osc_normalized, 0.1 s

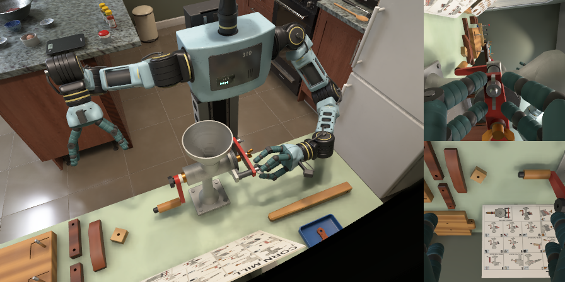R 300 -490 292, 50 0 -87, 0 100 0, 112, tips 19 -66 131, 19 66 131, -19 66 131, -19 -66 131. L 450 -73 171, -1 -100 -1, -11 -1 99, 14, tips 19 15 130, 19 -15 130, -19 -15 131, -19 15 131. Base. Camera 835 -348 832, -62 21 -76, 37 93 -5

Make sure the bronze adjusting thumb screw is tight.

[0.000, 0.000, 0.000, 0.000, 0.000, 0.000, -1.00, 0.000, 0.000, 0.000, 0.000, 0.000, 0.000, 0.000, 0.000, 0.000, 0.000, 0.000, 0.000, 0.000, 0.000, 0.000, 0.000, 0.000, 0.000, 0.65, 0.000, 0.000, 0.000, 0.000, 0.000, 0.000, 0.000, 0.000, 0.000, 0.000, 0.000, 0.000, 0.000, 0.000, 0.000]
